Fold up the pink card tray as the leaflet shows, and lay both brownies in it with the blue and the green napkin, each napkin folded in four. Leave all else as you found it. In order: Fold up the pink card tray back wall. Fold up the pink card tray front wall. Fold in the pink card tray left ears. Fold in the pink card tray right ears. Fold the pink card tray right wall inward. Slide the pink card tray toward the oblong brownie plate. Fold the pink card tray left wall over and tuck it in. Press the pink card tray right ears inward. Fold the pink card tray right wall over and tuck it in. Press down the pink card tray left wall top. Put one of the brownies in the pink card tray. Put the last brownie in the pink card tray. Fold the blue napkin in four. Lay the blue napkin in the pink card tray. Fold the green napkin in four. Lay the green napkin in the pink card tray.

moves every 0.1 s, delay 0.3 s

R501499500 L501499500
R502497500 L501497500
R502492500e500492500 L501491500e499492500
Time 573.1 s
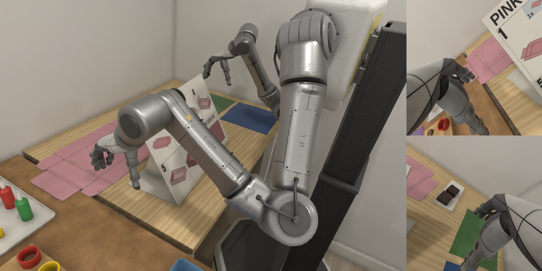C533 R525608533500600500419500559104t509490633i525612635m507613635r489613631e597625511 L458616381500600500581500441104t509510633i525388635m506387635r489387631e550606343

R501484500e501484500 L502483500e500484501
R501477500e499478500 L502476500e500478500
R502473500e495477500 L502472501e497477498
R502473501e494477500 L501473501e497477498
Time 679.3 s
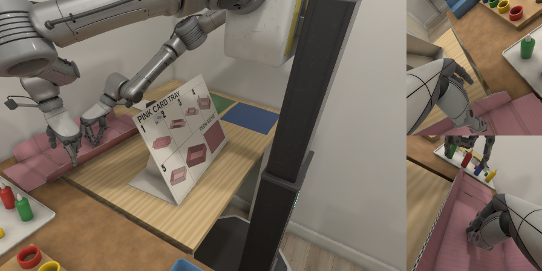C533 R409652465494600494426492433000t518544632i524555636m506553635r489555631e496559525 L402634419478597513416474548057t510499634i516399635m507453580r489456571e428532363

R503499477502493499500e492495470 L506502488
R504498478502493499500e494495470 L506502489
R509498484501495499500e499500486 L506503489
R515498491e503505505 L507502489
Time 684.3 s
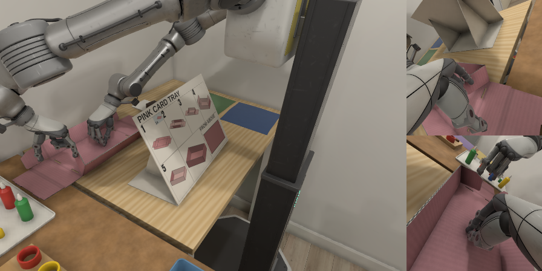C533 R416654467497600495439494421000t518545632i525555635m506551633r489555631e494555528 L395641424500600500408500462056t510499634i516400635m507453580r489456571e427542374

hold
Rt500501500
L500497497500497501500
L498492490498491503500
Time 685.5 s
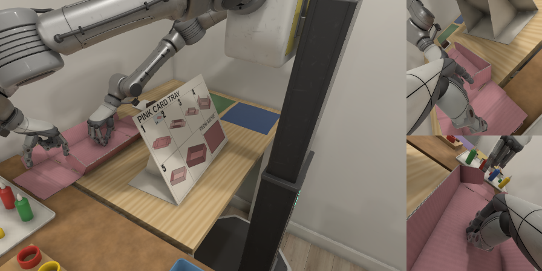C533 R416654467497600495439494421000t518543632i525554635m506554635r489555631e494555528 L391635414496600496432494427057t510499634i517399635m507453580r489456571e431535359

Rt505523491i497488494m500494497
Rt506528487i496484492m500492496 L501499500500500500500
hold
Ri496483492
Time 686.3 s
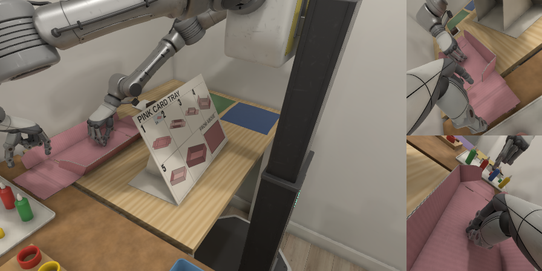C533 R416654466497600495439494421000t518548632i524555635m507552634r489555631e494555528 L383631409494599492444490418057t510499634i517399635m507453580r489456571e431532357

Rt502510495i500491496m498498499 L483502511498483501500
Rt500501499i500496499m499501500 L483501511499483501500
Rt499496500i499500500m500502501 L484501511499483501500
L485500511499483501500
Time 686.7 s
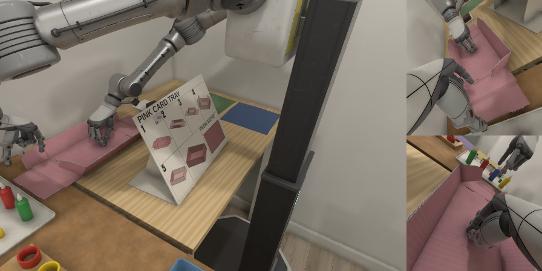C533 R416654467497600495439494421000t518549632i525555636m506552634r489555631e494555528 L377632413496599488463488408057t510499634i517399635m507453580r489456571e430532359

Rt500498500 L485501511498483501500
L484502510498483501500
L484502511498483501500
L484501511499483501500
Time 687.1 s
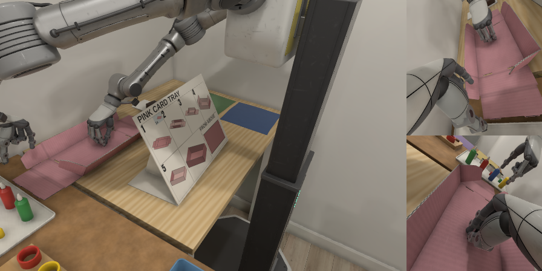C533 R416654467497600495439494421000t518544632i525555635m506553635r489555631e494555528 L370633417499599485487485402057t510499634i517399635m507453580r489456571e428533363

Rm501500500 L488506509499485501500e495504515
Rt500501500 L496518505499488501500e498510514
L502528503500491501500e502517513
L505533500500492501500
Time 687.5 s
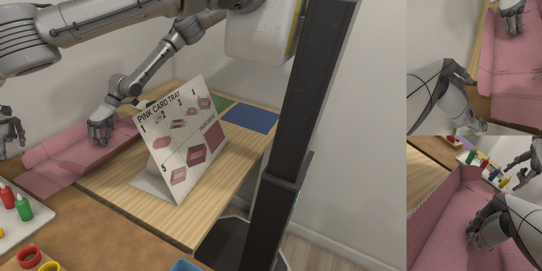C533 R416654467497600495439494421000t518543632i525555635m506553635r489555631e494555528 L362634421503599483511483402057t510499634i516399635m507453580r489456571e426534368

Rt502511497i499494498m500498499 L508524497500494501500
Rt504522491i497488495m499494497 L513507490500499501500
Rt506528487i496484492m499492496 L517493485500504501500
Ri496484492 L520488487501508501500
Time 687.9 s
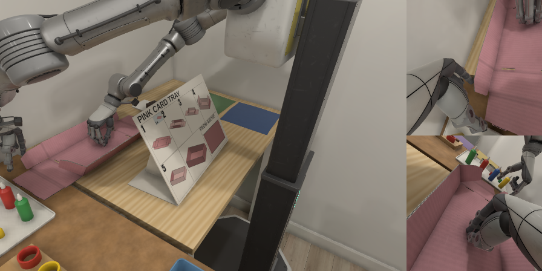C533 R416654467497600495439494421000t518544632i525555635m507553635r489555631e494555528 L363646422505599484525483405057t510499634i516399635m507453580r489456571e427540372

L521490491502510500500
Ri498482492 L520491496504511500500
Rt503527487i499481491 L518494499505512500500
Rt503526487 L517495503506513500500i500500501
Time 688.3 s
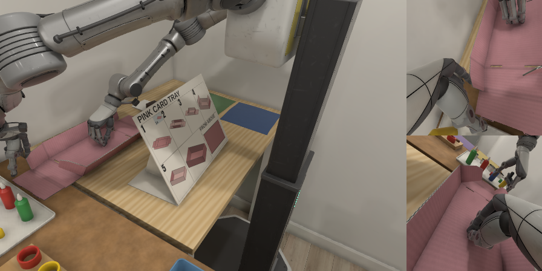C533 R416654466497600495439494421000t518547632i523555635m506551634r489555631e494555528 L368645417503599484520483403057t510499634i516399635m507453580r489456571e429538365

Rt504518492i498485494m500497498 L517496506508514500500
Rt502509496i497491497m500500499 L515497509509515499500
Rt500500499i498497499m500502501 L512499511509515499500
Rt499496500i498500500m500503501 L509501513509514498500e499517516
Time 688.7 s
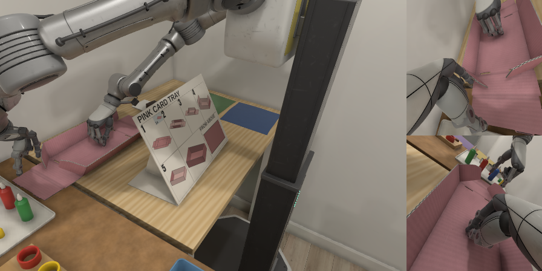C533 R416654467497600495439494421000t519549632i526555635m506550634r489555631e494555528 L376642417500600491501491400057t510499634i516399636m507453580r489456571e432537358

L506502515509514498500i501499499e496517522
Rt500498500i500501500m500502501 L504502517508514498500
Ri500501500 L503503518506514498500
L501503517505513498500i500498500
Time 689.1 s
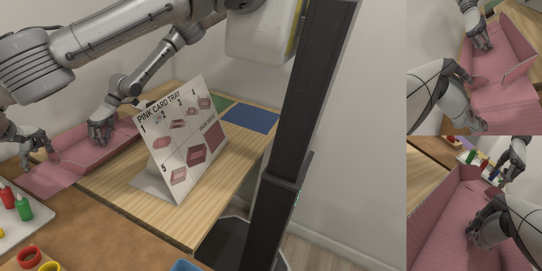C533 R416654467497600495439494421000t518545632i525554636m506553634r489555631e494555528 L381642422501600505480505402057t510499634i516400636m507453580r489456571e434542359

L500502515504511498500i500498500
L499501513503508498500i500498500
L500501509502505499500
hold
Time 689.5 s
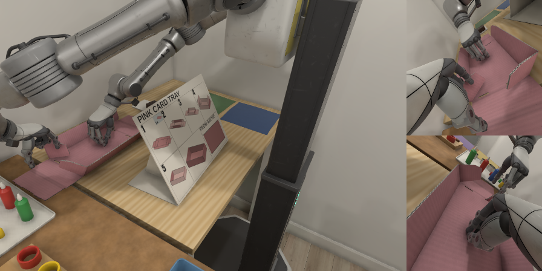C533 R416654466497600495439494421000t518543632i525554635m506554635r489555631e494555528 L381643429505599513463514408057t510499634i517400635m507453580r489456571e432549370

hold
Rt500501500 L502499499499500500500
Ri500500501 L500497498498502501500
L496491494496507502500
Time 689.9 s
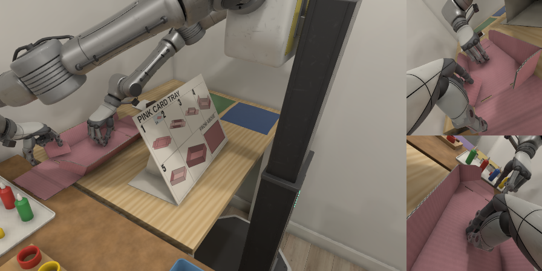C533 R416654466497600495439494421000t518543632i525554635m506554635r489555631e494555528 L381644433508598516456518412057t510499634i517399636m507453580r489456571e430551379

L494487491494510503500
Rt502511497i499495498m500497499 L493485490494511504500i499499499
Rt504522491i497488494m500494497 L497483489494512504500
Rt506528487i496484492m500492496 L505479487493514505500i499500500
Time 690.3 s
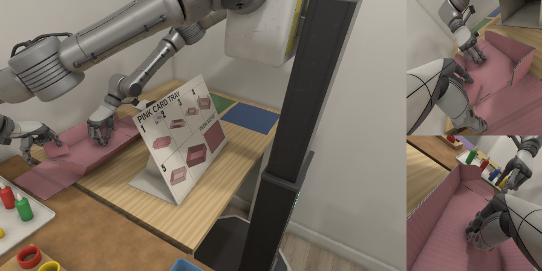C533 R416654467497600495439494421000t517543632i525554636m506554635r489555631e494555528 L380642431507599512450514414057t510499634i517398635m507453580r489456571e429550379

L512477485492515506500i500501501
L515476484493516507500e498475474
Rt505526487i499482491 L513480487494513505500
Rt503527487i500481491 L507489494
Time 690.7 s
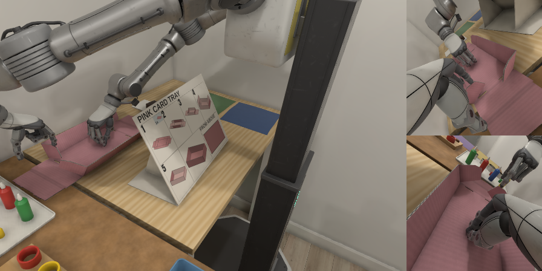C533 R416654466497600495439494421000t518547632i523555635m507552634r489555631e494555528 L379635425501600502434502425058t510499634i516398635m507453580r489456571e427544376

Rt503526488 L502497499499502500500
Rt505522489i497483492m498495497
Rt503514493i499489495m499497498 L501499501
Rt501505497i500494498m499500500
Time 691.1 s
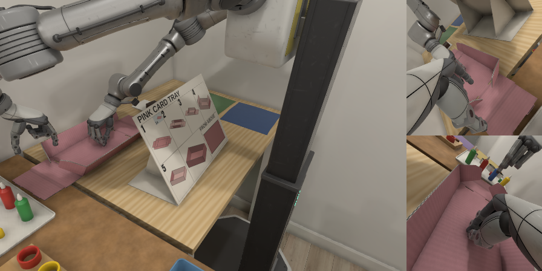C533 R416654467497600495439494421000t518548632i524555636m507552634r489555631e494555528 L383629420495600495424493435057t510499634i516399636m507453580r489456571e427535367

Rt499496500i501499500m500503501
Rt499496500 L500498501
hold
hold
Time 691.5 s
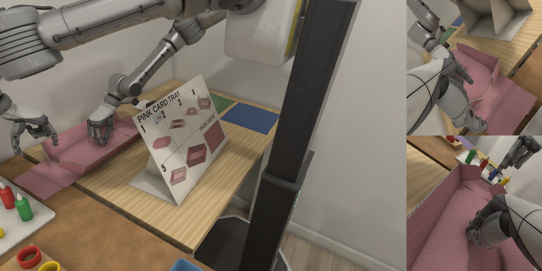C533 R416654467497600495439494421000t518547632i525555636m506552634r489555631e494555528 L383629420495600495424493435057t510499634i516399636m507453580r489456571e427535367

hold
R505489500
R507476502501499500500m501500500
R512473509502495499500t501505499i500497499m500498500
R520480516503492498500t503517494i498490496m500495498 L504499503
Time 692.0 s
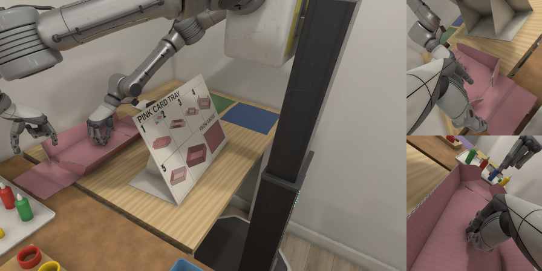C533 R416654467497600495439494421000t518543632i525554635m506554635r489555631e494555528 L382629420495600495424493435057t510499634i516399636m507453580r489456571e427535367

R524483519504490498500t499493502i500502501m500501501 L511501512501501500500
R525484520504489497500t499494502e496473521 L518504523501502499500
R525484521504489497500e495472519 L522505529501502498500
R524485521504489497500m500501500 L522505531501502498500
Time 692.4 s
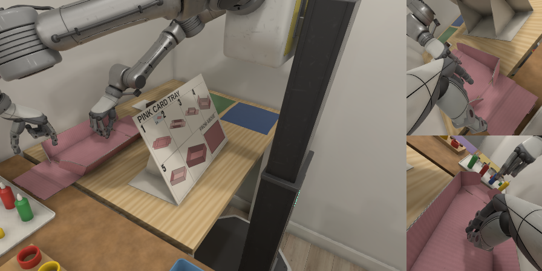C533 R420645470498600498444497417000t518546631i526555636m506553635r489555631e493549538 L382629421495600495424493435057t510499634i516399636m507453580r489456571e427535367

R524485520504489497500i500499499 L522506530501502499500
R525485520505489497500t500501500 L522506530502502499500
R529489519505490497500t500501501 L523505529502502499500
R534494518504492498500t500502501 L523505529501503499500e498508516
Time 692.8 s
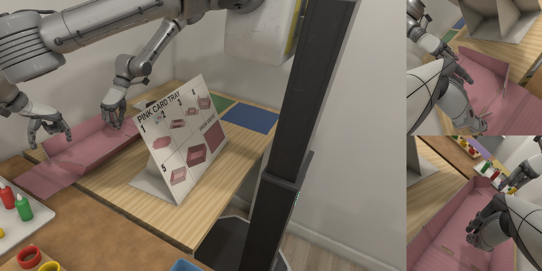C533 R429639479501600504457504410000t517540633i525557637m506555636r489555631e493538548 L390631431497600497422496437057t510499634i516399636m507453580r489456571e427538370

R536496517504492498500t500502501i500499500 L522505529501503499500e497508518
R536496518504492498500t501504500 L521506529502502498500e499511518
R536497518504493499500t501509497i498494498m500497498 L515514519501501499500e501514517
R536497517504493499500t502520492i497488495m500494497 L508522508
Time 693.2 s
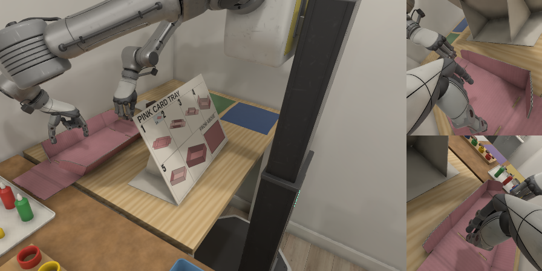C533 R440635487503599511470511405000t517541634i525556636m506555636r489555631e495531557 L399634444499600499420498440057t510499634i516399636m507453580r489456571e427542374

R536497517504493498500t502522490i497487494m500493497e508488514 L504525503
R533497516504493498500t502512496i498492497m500497499 L503525503
R521498510t500502499i499498499m499500500 L503525504
R509499504t500499499i499499499m500501500 L503524503
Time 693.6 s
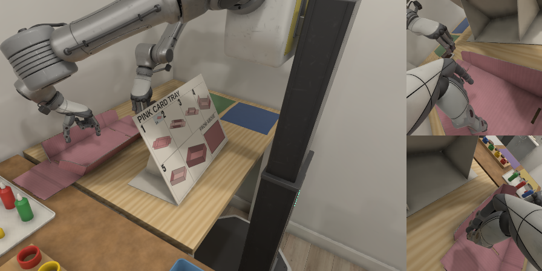C533 R454634495502599517481517403000t518546634i525555636m506553635r489555631e501527566 L405640452500600500419500442057t510499634i516399636m507453580r489456571e427546380

L502519502
L502513501
Rt500501500i500498500
hold
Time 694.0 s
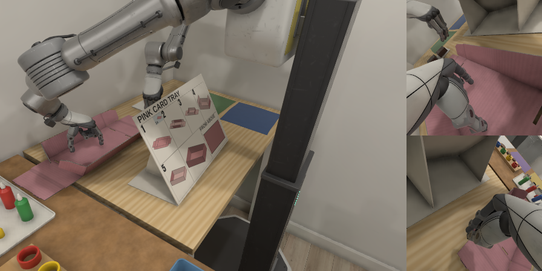C533 R463633500503598520487520403000t518545633i525555635m506553635r489555631e503524570 L406651454500600500419500442057t510499634i516399636m507453580r489456571e430553386

Rt500502500
Ri499498499 L501503500
Lt500499500i501499499
hold
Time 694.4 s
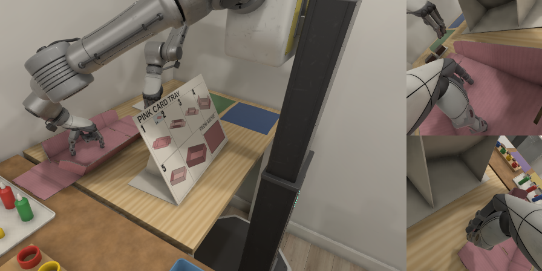C533 R463633500503598520487520403000t518544633i526555636m507553635r489555631e503524570 L406654454500600500419501442057t510500634i516399636m507453580r489456571e430555388

hold
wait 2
R500500500 Li500500501
Lt500499500i500501501
Rt500503500i499497499
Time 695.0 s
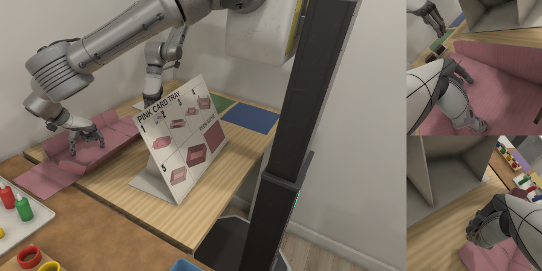C533 R463633500503598520487520403000t518544633i525555635m507554635r489555631e503524570 L406654454500600500419500442058t510499634i516398635m507453580r489456571e430555388

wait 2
Rt500501500i499500500m500499500
Rt497489502i500514503m499493492r500496497
Rt495477503i500533504m498487473r500485481
Rt493461502i495547500m499490458r500482459 Lt500499501
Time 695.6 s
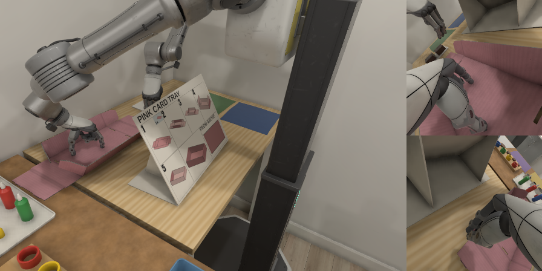C533 R463633500503598520487520403000t518545634i525555636m507554635r489555631e503524569 L406654454500600500419500442057t510499634i516398635m507453580r489456571e430555388

Rt494461498i492539496m500501458r501493451
Rt495471496i493523495m501505477r500504464
Rt498484496i496509497m501503493
Rm501502497r500503495
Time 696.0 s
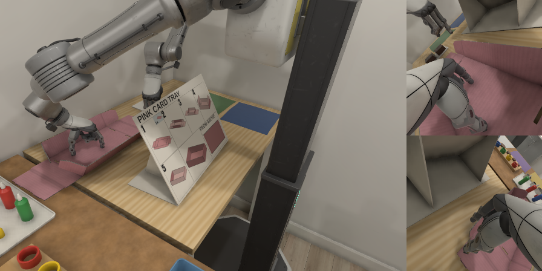C533 R463633500503598520487520403040t512513638i522597639m505541597r489537598e503524569 L406654454500600500419500442057t510499634i516399635m507453580r489456571e430555388

hold
R501503500t500503501i500498501 Lt500497500i500505501
R501510500t500502501 Lt500492501i501511501m500500497r500500497
R501516500t501504501i500498501 Lt500486501i501516501
